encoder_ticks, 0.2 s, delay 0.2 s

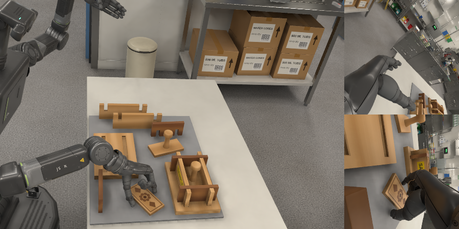R joints 121 62 -99 96 75 -51 -16, 649 -338 902, 40 -38 -83, 69 72 1, 49, tips 15 3 124, 15 90 125, 6 44 74, -10 41 66, -22 39 60. L joints 43 75 43 113 93 -91 105, 410 413 1175, 61 -77 -19, -72 -63 28, 96, tips 15 12 123, 21 -106 124, 4 -106 125, -13 -107 122, -28 -104 102. Torso joints 133. Base. Camera 653 -1154 1808, 4 81 -58, 99 5 14
3421,2749,924,3142,2904,1464,1865,49,15,3,124,15,90,125,6,44,74,-10,41,66,-22,39,60,2533,2901,2533,3336,3103,1018,3245,96,15,12,123,21,-106,124,4,-106,125,-13,-107,122,-28,-104,102,133,0,0,2048

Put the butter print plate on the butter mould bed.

3421,2750,924,3142,2904,1464,1865,22,15,14,124,15,78,125,6,44,74,-10,41,66,-21,39,60,2533,2901,2533,3336,3103,1018,3245,96,15,12,123,21,-106,124,4,-106,125,-13,-107,122,-28,-104,102,133,0,0,2048
